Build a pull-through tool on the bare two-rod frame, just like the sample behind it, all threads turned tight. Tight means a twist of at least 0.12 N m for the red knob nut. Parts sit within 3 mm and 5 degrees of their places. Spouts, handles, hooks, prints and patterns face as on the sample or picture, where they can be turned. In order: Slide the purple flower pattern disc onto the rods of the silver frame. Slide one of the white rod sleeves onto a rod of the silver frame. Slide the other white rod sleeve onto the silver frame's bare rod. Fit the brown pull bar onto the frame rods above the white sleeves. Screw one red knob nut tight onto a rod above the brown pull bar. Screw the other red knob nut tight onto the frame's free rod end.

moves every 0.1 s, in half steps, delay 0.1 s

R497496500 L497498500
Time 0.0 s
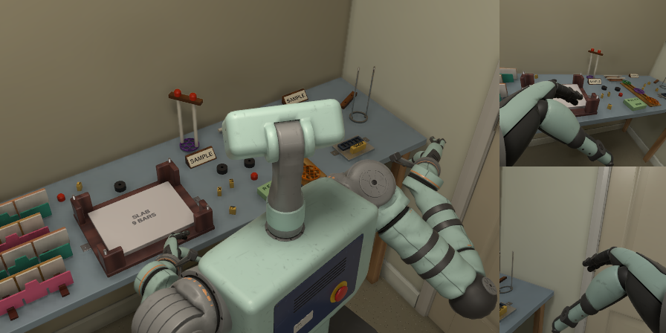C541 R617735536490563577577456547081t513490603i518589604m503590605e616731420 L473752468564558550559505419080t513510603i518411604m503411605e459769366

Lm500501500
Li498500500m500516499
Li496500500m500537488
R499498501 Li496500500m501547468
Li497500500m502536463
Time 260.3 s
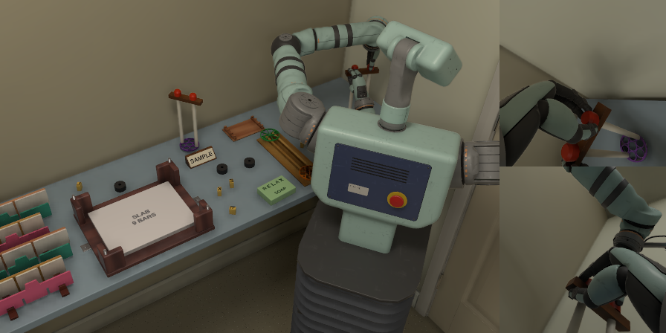C541 R591754665477500597500400500002t513529604i513548606m506538552e648766566 L608748668499600500475499403016t513474604i520445605m505446604e532710627

L501498499500610497500
L501496499500608497500
L501496499499608499500
L501496499500610500500
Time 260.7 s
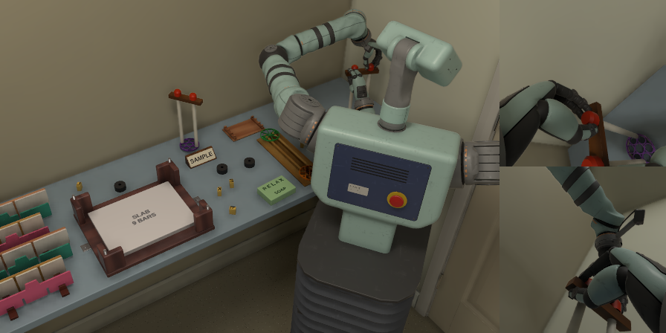C541 R591754665477500597500400500002t513529604i513548606m506538552e648766566 L608748668499600500412499452016t513475604i520445605m506446604e523719626

L503496497501610499500
L503496497499608499500
L503496497500608500500
L501496496501602499500
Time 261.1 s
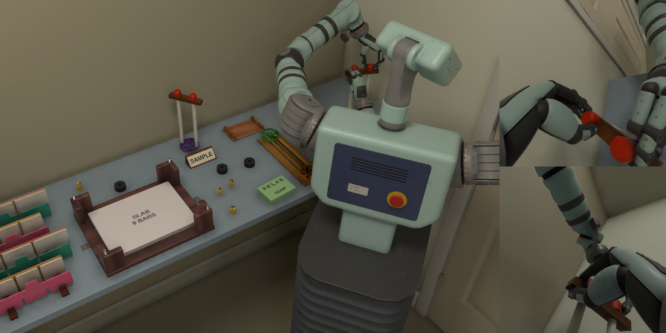C541 R591754665477500597500400500002t513529604i513548606m506538552e648766566 L608748668500600499405500531016t513474604i520445605m506446604e536722627

L503496494501564499500
L502496493501522501500
Lt500490498i499506499m500504499
Lt500492498i499505499m500503499
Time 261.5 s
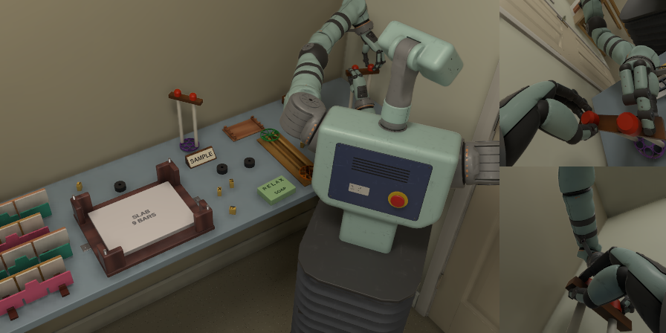C541 R591754665478500597500400500002t513529604i513548606m506538552e648766566 L609748668501600499424501565016t513474604i520445605m506446604e553717626

hold
hold
L501498496501496501500t500494498i500504499m500502499
L500498497501488501500t500498500i500501500m500501500
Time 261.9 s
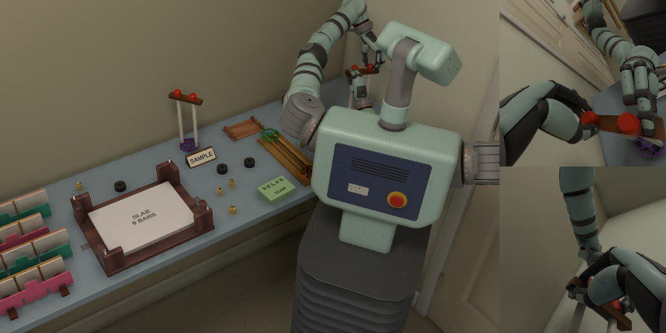C541 R591754665478500597500400500002t513529604i513548606m506538552e648766566 L608748668500600500424501565016t513475604i520445605m506446604e553717626

L499496499500456500500t500501500i500499500m500499500
L499496499500422500500t500501500i500498500m500499500
L497498497500408500500t501501500i500498500m500498500
L499498496500404500500t501502500i500497500m500498500
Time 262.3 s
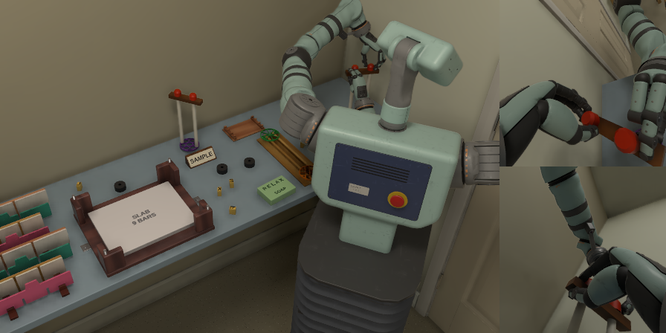C541 R591754665477500597500400500002t513529604i513548606m506538552e648766566 L608748668499600500404499529020t512477604i520444605m506444605e541721627

L501496496500404497500t500505500i500495500m500495500
L503496497500404497500t500505500m500495500
L503496497501406499500i500498500m500497500
L501496496500406500500t500502500
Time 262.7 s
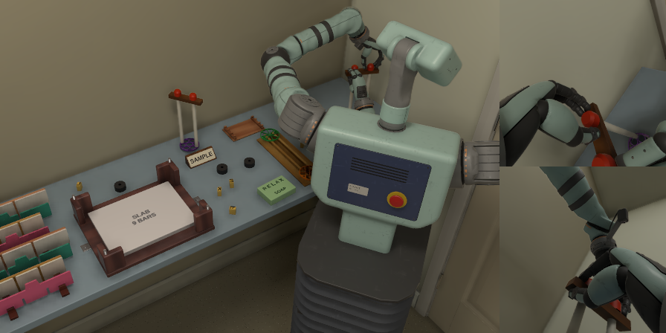C541 R591754665477500597500400500002t513529604i513548606m506538552e648766566 L608748668499600500409499458029t513481605i520439605m506439605e525720626

L501496496499406499500
L501496499500404497500
L501496499500404500500
L503496497500406500500
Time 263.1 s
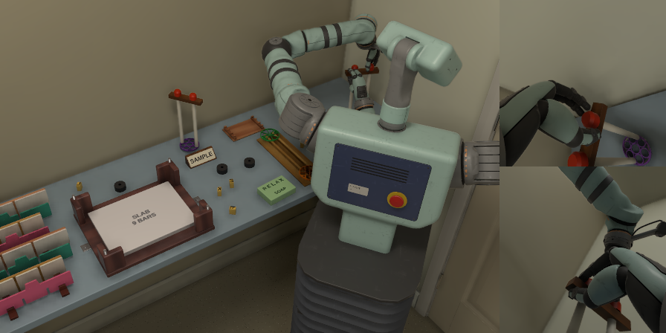C541 R591754665478500597500400500002t513529604i513548606m506538552e648766566 L608748668500600500459500409030t513482605i520439605m506439605e525712626

L503496497500404500500
L503496497501404501500
L501496496500404503500
L500496497499410501500
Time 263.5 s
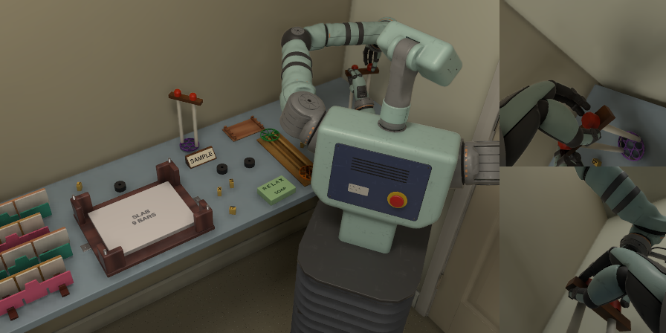C541 R591754665478500597500400500002t513529604i513548606m506538552e648766566 L608748668500600500528500404030t513482605i520439605m506439605e540704626

L500496497500444500500
L501496496
hold
hold
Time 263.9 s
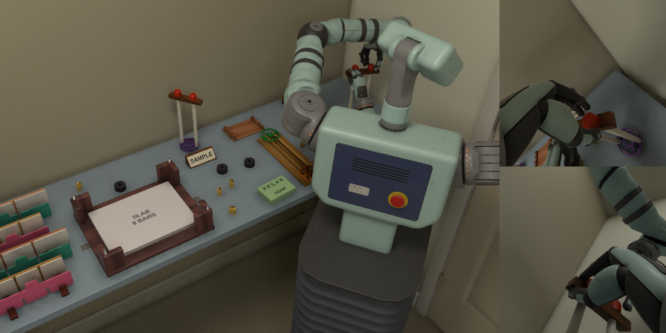C541 R591754665478500597500400500002t513529604i513548606m506538552e648766566 L609748668500600500559500419030t513482605i520439605m506439605e551699624

hold
hold
Lt500497500i500502500m500502500
Lt500492500i500508500m500507500
L500496500500502500500t500491500i500509500m500509500
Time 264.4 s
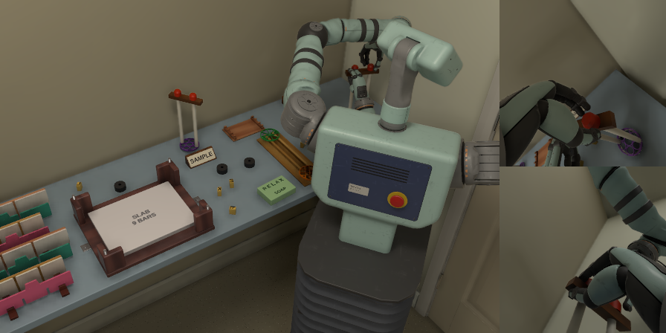C541 R591754665478500597500400500002t513529604i513548606m506538552e648766566 L608748668500600500558500419028t513481605i520440605m506440605e551699624

Lt500495499i499502500m499501500
L499496499500504500500t501492498i499502499m499501499
L500496497500512500500t501487496i499504498m499503498
L500498497500548500500t501489496
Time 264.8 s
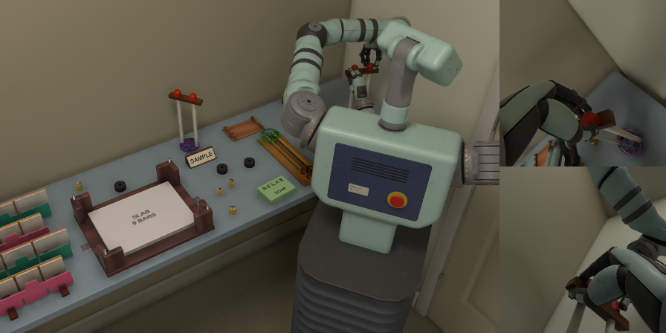C541 R591754665477500597500400500002t513529604i513548606m506538552e648766566 L608748668500600500556500417018t513475604i520445605m505444605e551699625

L500498497500586500500t500488496i499507498m500505498
L497496497500604500500t500489497
L499496499500610500500m500505499
L500496497501610499500
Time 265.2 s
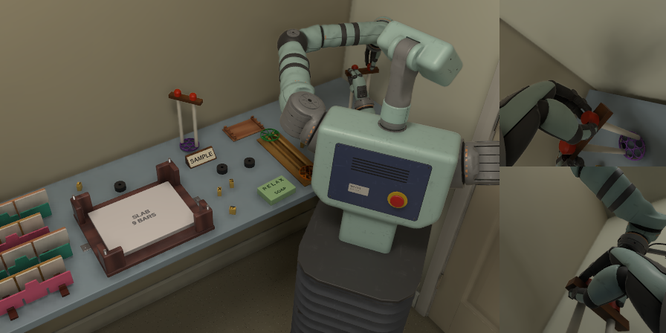C541 R591754665477500597500400500002t513529604i513548606m506538552e648766566 L608748668500600499496499400016t513474604i520445605m505445604e537706627

L500496497501610499500
L501496499500610500500
L501496499499608499500
L501496499499608499500
